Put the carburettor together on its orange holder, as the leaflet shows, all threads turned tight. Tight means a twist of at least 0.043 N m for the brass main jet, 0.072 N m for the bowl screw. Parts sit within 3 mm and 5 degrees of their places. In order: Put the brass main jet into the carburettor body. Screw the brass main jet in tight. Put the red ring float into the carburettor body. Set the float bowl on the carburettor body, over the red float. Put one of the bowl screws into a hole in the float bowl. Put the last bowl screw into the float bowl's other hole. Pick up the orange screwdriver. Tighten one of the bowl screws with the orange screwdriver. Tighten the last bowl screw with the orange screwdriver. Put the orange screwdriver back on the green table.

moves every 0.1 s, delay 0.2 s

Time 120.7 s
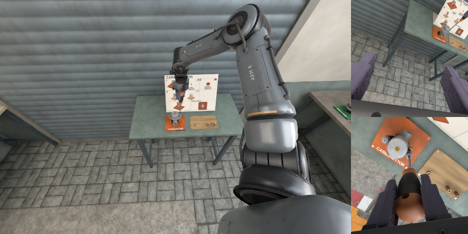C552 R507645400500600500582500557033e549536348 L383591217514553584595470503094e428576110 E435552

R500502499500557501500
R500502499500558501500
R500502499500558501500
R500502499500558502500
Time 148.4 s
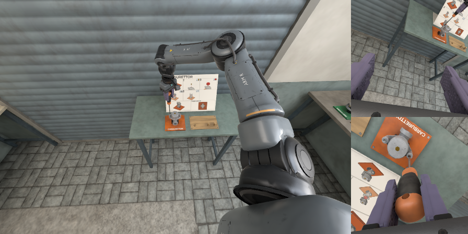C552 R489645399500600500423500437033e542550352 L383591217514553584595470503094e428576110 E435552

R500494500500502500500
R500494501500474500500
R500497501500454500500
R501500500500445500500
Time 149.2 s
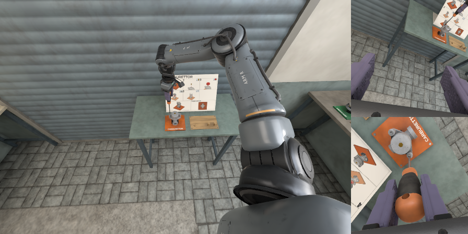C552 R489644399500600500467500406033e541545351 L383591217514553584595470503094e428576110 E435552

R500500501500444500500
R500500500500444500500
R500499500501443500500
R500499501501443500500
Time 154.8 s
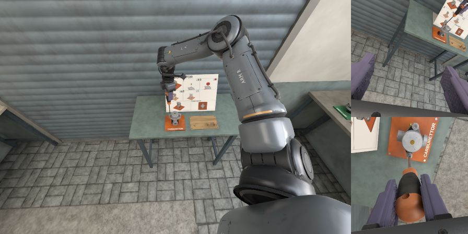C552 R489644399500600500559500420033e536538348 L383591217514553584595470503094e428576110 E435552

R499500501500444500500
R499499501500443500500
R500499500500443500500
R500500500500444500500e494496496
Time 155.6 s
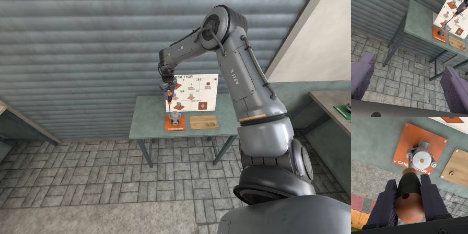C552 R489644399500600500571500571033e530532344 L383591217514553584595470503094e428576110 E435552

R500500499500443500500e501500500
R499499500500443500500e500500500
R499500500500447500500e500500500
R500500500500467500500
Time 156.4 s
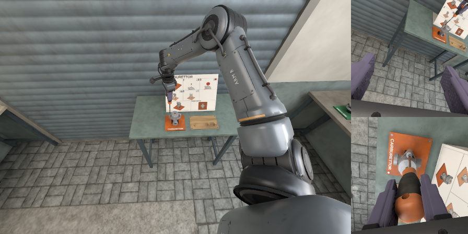C552 R489644399500600500464500593033e529532344 L383591217514553584595470503094e428576110 E435552

R500503500
R500506500500504500500
R500505500500524500500
R500502500500545500500
R500502500500555500500
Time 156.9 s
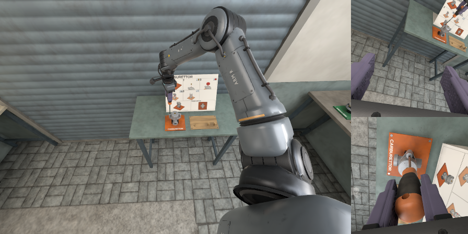C552 R489646399500600500470500596033e529533344 L383591217514553584595470503094e428576110 E435552

R501502501500558500500e514514509
R501502501500558501500
R501502500500558501500
R501502500500558500500
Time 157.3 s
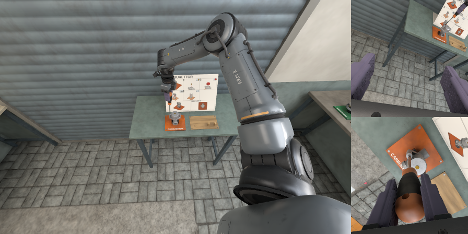C552 R489646399500600500550500587033e533538347 L383591217514553584595470503094e428576110 E435552

R501502500500558500500
R501502500500558500500
R501502500500558500500
R501502499500558500500
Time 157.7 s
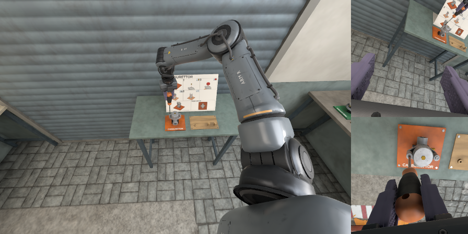C552 R489645399500600500598500517033e537543350 L383591217514553584595470503094e428576110 E435552

R501502499500558501500
R501502499500558501500
R501502499500557500500
R501502499500558500500e502503501
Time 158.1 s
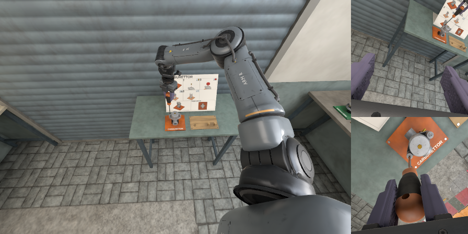C552 R489646399500600500577500436033e541547352 L383591217514553584595470503094e428576110 E435552

R501502499500558500500
R500502499500558500500e499500500
R500502500500558500500
R500502499500557500500e500501500
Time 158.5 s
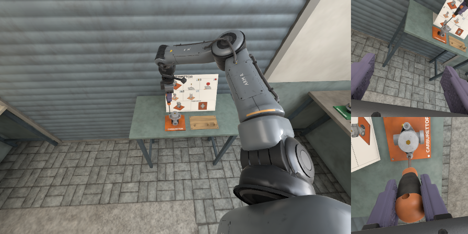C552 R489646399500600500489500401033e542549352 L383591217514553584595470503094e428576110 E435552

R500502499500558500500e500498499
R500502499500558500500
R500501500500553500500
R500498500500530501500
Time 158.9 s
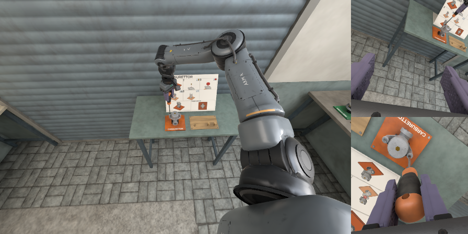C552 R489646399500600500423500436033e542549352 L383591217514553584595470503094e428576110 E435552

R501494500500503501500
R500494500500474500500
R500498500500453499500
R500499500500445500500
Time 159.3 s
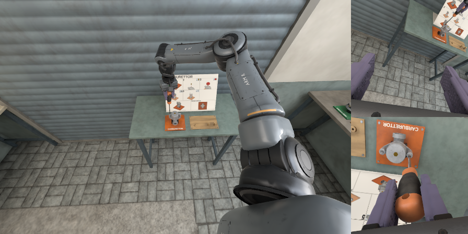C552 R489644399500600500412500453033e543549353 L383591217514553584595470503094e428576110 E435552

R501500501500444500500
R500499501500444500500
R500500500500443500500
R500500500501443500500
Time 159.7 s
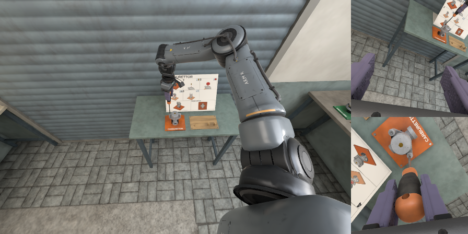C552 R489644399500600500477500403033e541545351 L383591217514553584595470503094e428576110 E435552

R500500501501444500500
R499499501500444500500
R500499501500443499500
R500500500500443500500
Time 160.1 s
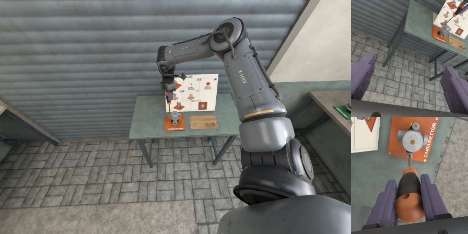C552 R489644399500600500559500419033e537540349 L383591217514553584595470503094e428576110 E435552

R500500500500444500500
R500500500501444500500
R499499501500443500500
R499500501500443500500
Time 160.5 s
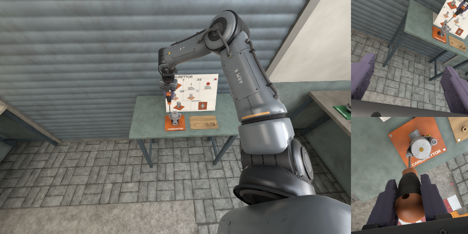C552 R489644399500600500600500492033e533535346 L383591217514553584595470503094e428576110 E435552

R499500500500444500500e493495496
R500500499500444500500e498499499
R500500500500443500500e500500500
R500500500500443500500e500500500
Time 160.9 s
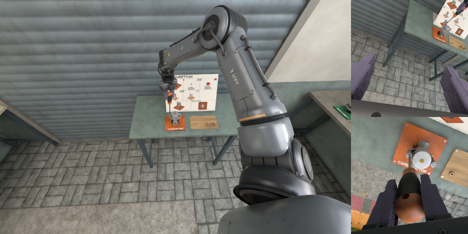C552 R489644399500600500570500571033e529533344 L383591217514553584595470503094e428576110 E435552

R499499500500443500500e500500500
R500500499500444500500e500500500
R500500500500448500500e500500500
R500500500500467500500
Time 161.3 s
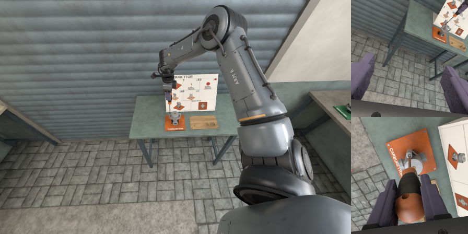C552 R489644399500600500492500600033e529532344 L383591217514553584595470503094e428576110 E435552

R500499500500488500500
hold
hold
R499504500
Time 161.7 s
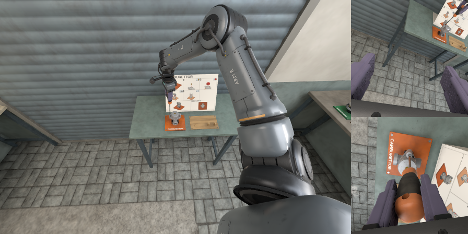C552 R489644399500600500463500593033e529532344 L383591217514553584595470503094e428576110 E435552

R499507500500504500500
R500505500500524500500
R500502501500546500500
R501502501500556500500
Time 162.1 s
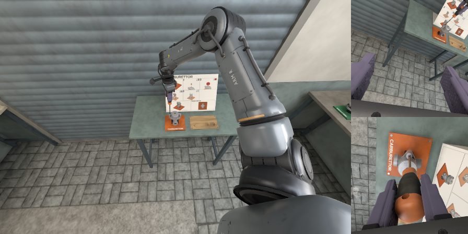C552 R489646399500600500478500597033e529534345 L383591217514553584595470503094e428576110 E435552

R501502500500558501500
R502502500500558501500
R501502500500558500500
R501502500500558500500
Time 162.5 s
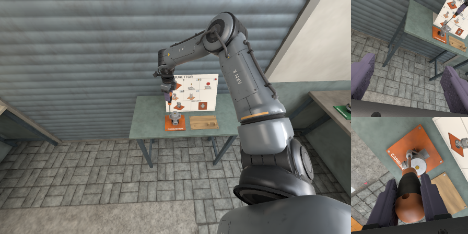C552 R489646399500600500559500581033e535538348 L383591217514553584595470503094e428576110 E435552

R501502500500558500500e512515507
R502502500500558500500
R502502500500558501500
R501502499500558500500
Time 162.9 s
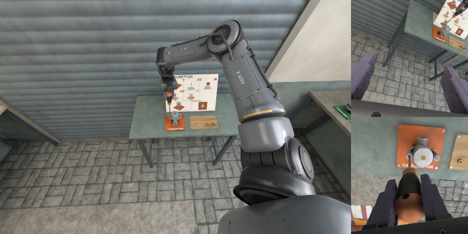C552 R489646399500600500600500507033e538544350 L383591217514553584595470503094e428576110 E435552

R501502499500558500500
R501502499500558500500
R501502499500558501500
R501502499500558501500e502504502
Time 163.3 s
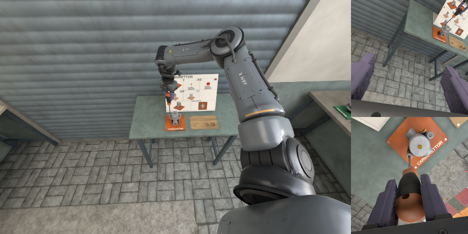C552 R489646399500600500569500428033e541548352 L383591217514553584595470503094e428576110 E435552

R500502499500558500500
R500502499500558500500e498500500
R500502499500558500500e500498499
R500502499500557501500e501499500
